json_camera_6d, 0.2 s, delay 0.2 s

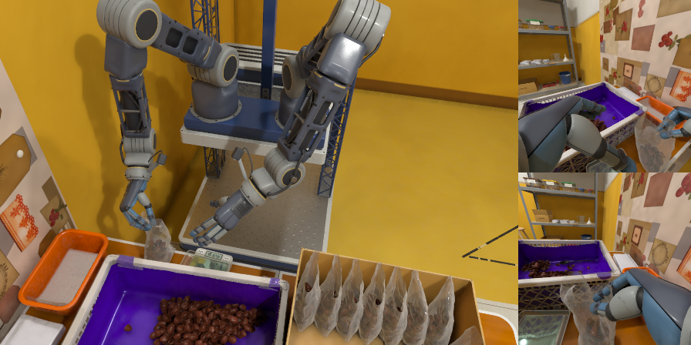R -276 130 1018, 50 85 17, -67 51 -55, 0, tips 13 29 105, 18 42 105, 3 43 106, -10 39 103. L -123 106 923, -72 30 62, 32 -65 69, 81, tips 13 11 103, 17 -85 105, 3 -90 105, -10 -90 102. Camera 964, 2 -72 -69
{"right": {"position": [-0.276, 0.130, 1.018], "rotation": [0.550, -0.158, -0.820, -0.668, 0.506, -0.546], "gripper": 0.000, "thumb": [0.013, 0.029, 0.105], "index": [0.018, 0.042, 0.105], "middle": [0.003, 0.043, 0.106], "ring": [-0.010, 0.039, 0.103]}, "left": {"position": [-0.123, 0.106, 0.923], "rotation": [-0.613, -0.697, -0.371, 0.324, -0.651, 0.687], "gripper": 0.081, "thumb": [0.013, 0.011, 0.103], "index": [0.017, -0.085, 0.105], "middle": [0.003, -0.090, 0.105], "ring": [-0.010, -0.090, 0.102]}}

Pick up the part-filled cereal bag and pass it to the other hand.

{"right": {"position": [-0.269, 0.098, 0.984], "rotation": [0.562, -0.172, -0.809, -0.645, 0.521, -0.559], "gripper": 0.000, "thumb": [0.013, 0.038, 0.103], "index": [0.017, 0.036, 0.103], "middle": [0.003, 0.039, 0.105], "ring": [-0.010, 0.039, 0.102]}, "left": {"position": [-0.123, 0.106, 0.923], "rotation": [-0.613, -0.697, -0.371, 0.324, -0.651, 0.687], "gripper": 0.080, "thumb": [0.013, 0.011, 0.103], "index": [0.018, -0.089, 0.104], "middle": [0.003, -0.089, 0.105], "ring": [-0.010, -0.090, 0.102]}}
